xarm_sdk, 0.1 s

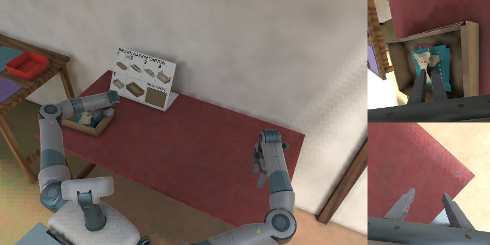R 668 -346 980, -1 0 -100, -79 -62 1, 71. L 616 671 850, -15 65 -74, 16 -73 -67, 13. Base. Camera -229 -520 2158, 60 38 -70, 56 -83 2
right.set_servo_cartesian([668.3, -346.3, 980.4, 179.5, 0.3, -51.9])
right.set_gripper_position(471)
left.set_servo_cartesian([616.3, 670.7, 849.5, -138.1, -0.1, 12.7])
left.set_gripper_position(89)
base.move(0.0, 0.0, 0.0)

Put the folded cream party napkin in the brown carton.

right.set_servo_cartesian([668.4, -346.3, 980.3, 179.6, 0.4, -51.9])
left.set_servo_cartesian([616.6, 670.3, 850.5, -137.7, -0.5, 12.7])
base.move(0.2, 0.0, 0.0)
